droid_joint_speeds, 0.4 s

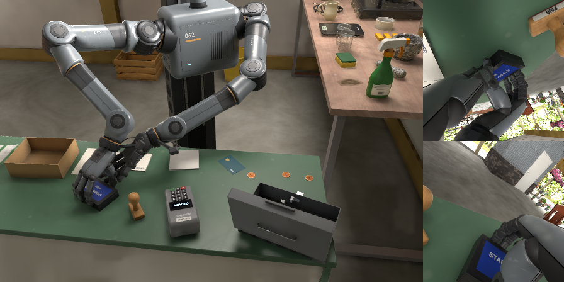R joints 48 103 -83 123 31 -67 122, 492 -498 23, 10 -13 -99, 49 -85 16, 71, tips 16 3 123, 28 90 125, 6 91 124, -17 93 121. L joints 73 -9 -88 60 36 5 -124, 459 -453 122, 21 -90 39, 25 43 87, 28, tips 58 -103 74, 33 -143 95, 6 -153 102, -22 -144 97. Torso joints 564. Camera 1315 -460 766, -75 29 -60, 38 92 -3

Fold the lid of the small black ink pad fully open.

[0.00, 0.00, 0.00, 0.00, 0.00, 0.00, 0.00, 0.42, 0.000, 0.000, 0.000, 0.000, 0.000, 0.000, 0.000, 0.000, 0.000, 0.000, 0.000, 0.000, 0.06, -0.03, -0.02, -0.05, 0.03, 0.02, 0.04, 0.72, 0.000, 0.000, 0.000, -0.001, 0.000, 0.003, 0.000, 0.000, 0.000, 0.000, 0.000, 0.000, 0.000]
